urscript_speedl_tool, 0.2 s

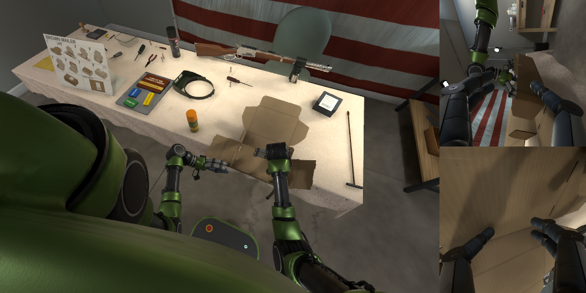R 226 788 397, -25 84 48, -89 -39 23, 60, tips 0 -39 145, 12 38 147, -12 38 146. L 23 747 309, 96 -8 -26, 11 99 7, 60, tips 0 39 146, 12 -38 147, -12 -38 147. Base. Head 24 60. Camera 1563, 0 87 50, 100 0 0

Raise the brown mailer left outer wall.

speedl(in_tool([0.000, 0.000, 0.000, 0.00, 0.00, 0.00]), a=5) # right
rq_move(84) # right
set_thumb([0.000, 0.000, 0.000]) # right
set_index([0.000, 0.000, 0.000]) # right
set_middle([0.000, 0.000, 0.000]) # right
speedl(in_tool([-0.032, 0.163, -0.140, 0.21, -0.73, -0.58]), a=5) # left
rq_move(135) # left
set_thumb([0.000, 0.000, 0.000]) # left
set_index([0.000, 0.000, 0.000]) # left
set_middle([0.000, 0.000, 0.000]) # left
set_base([0.000, 0.000, 0.00])
set_head([0.00, 0.00])
